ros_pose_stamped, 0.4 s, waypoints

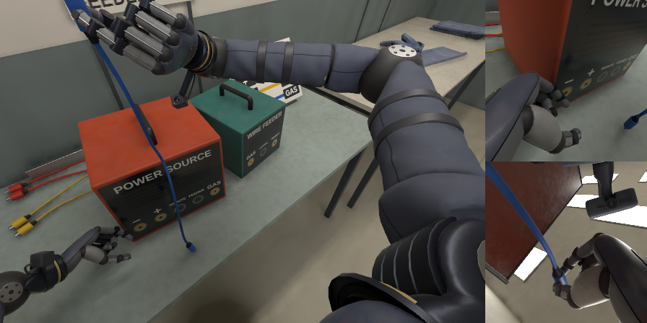R 454 -51 594, 14 78 62, -99 17 1, 4, tips 18 33 124, 18 60 125, 6 45 63, -10 43 56, -22 42 51. L 493 80 87, -22 -71 -67, -95 30 0, 21, tips 15 -22 125, 16 -72 125, 6 -43 74, -10 -40 67, -21 -39 60. Base. Head -31 46. Camera 119 -42 662, 60 -36 -72, -52 -85 0
right_pose: {position: {x: 0.4544, y: -0.0511, z: 0.5938}, orientation: {x: -0.280, y: 0.337, z: 0.580, w: 0.687}}
right_gripper: {position: 0.0041}
right_thumb: {thumb_x: 0.0178, thumb_y: 0.0334, thumb_z: 0.1242}
right_index: {index_x: 0.0179, index_y: 0.0600, index_z: 0.1253}
right_middle: {middle_x: 0.0061, middle_y: 0.0449, middle_z: 0.0631}
right_ring: {ring_x: -0.0102, ring_y: 0.0433, ring_z: 0.0557}
right_little: {little_x: -0.0219, little_y: 0.0417, little_z: 0.0510}
left_pose: {position: {x: 0.4926, y: 0.0799, z: 0.0865}, orientation: {x: 0.539, y: -0.738, z: 0.240, w: 0.327}}
left_gripper: {position: 0.0212}
left_thumb: {thumb_x: 0.0152, thumb_y: -0.0217, thumb_z: 0.1246}
left_index: {index_x: 0.0157, index_y: -0.0724, index_z: 0.1254}
left_middle: {middle_x: 0.0062, middle_y: -0.0434, middle_z: 0.0744}
left_ring: {ring_x: -0.0098, ring_y: -0.0401, ring_z: 0.0666}
left_little: {little_x: -0.0208, little_y: -0.0388, little_z: 0.0596}
base: {forward: 0.0000, left: 0.0000, turn_left: 0.000}
head: {pan: -0.549, tilt: 0.798}

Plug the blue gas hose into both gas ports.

right_pose: {position: {x: 0.4544, y: -0.0511, z: 0.5938}, orientation: {x: -0.280, y: 0.338, z: 0.579, w: 0.687}}
right_gripper: {position: 0.0000}
right_thumb: {thumb_x: 0.0192, thumb_y: 0.0523, thumb_z: 0.1172}
right_index: {index_x: 0.0193, index_y: 0.0417, index_z: 0.1181}
right_middle: {middle_x: 0.0061, middle_y: 0.0450, middle_z: 0.0631}
right_ring: {ring_x: -0.0103, ring_y: 0.0436, ring_z: 0.0555}
right_little: {little_x: -0.0213, little_y: 0.0413, little_z: 0.0507}
left_pose: {position: {x: 0.4925, y: 0.0794, z: 0.0860}, orientation: {x: 0.539, y: -0.738, z: 0.240, w: 0.328}}
left_gripper: {position: 0.0207}
left_thumb: {thumb_x: 0.0154, thumb_y: -0.0218, thumb_z: 0.1246}
left_index: {index_x: 0.0155, index_y: -0.0725, index_z: 0.1254}
left_middle: {middle_x: 0.0062, middle_y: -0.0434, middle_z: 0.0745}
left_ring: {ring_x: -0.0099, ring_y: -0.0401, ring_z: 0.0667}
left_little: {little_x: -0.0214, little_y: -0.0388, little_z: 0.0590}
